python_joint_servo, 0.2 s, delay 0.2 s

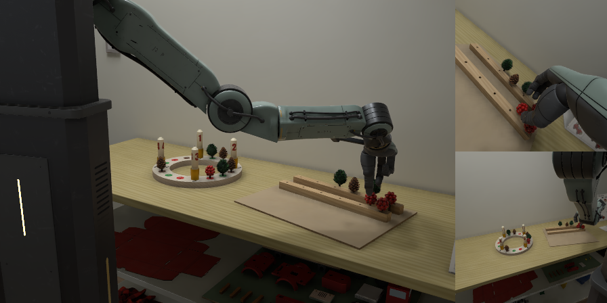R joints 72 43 49 41 -69 -66, 435 -631 93, 15 -3 -99, 96 -23 16, 43, tips 19 25 149, 31 87 150, 8 88 150, -13 48 80. Torso joints 647. Base. Camera -813 -559 506, 93 26 -26, 27 -96 1
arm.servo_j([1.259, 0.746, 0.852, 0.718, -1.211, -1.150])
arm.gripper.move(0.043)
arm.move_thumb(0.019, 0.025, 0.149)
arm.move_index(0.031, 0.087, 0.150)
arm.move_middle(0.008, 0.088, 0.150)
arm.move_ring(-0.013, 0.048, 0.080)
torso.move(0.647)
base.move(0.000, 0.000, 0.000)

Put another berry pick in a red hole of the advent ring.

arm.servo_j([1.259, 0.749, 0.821, 0.723, -1.188, -1.169])
arm.move_index(0.031, 0.088, 0.150)
arm.move_middle(0.008, 0.087, 0.150)
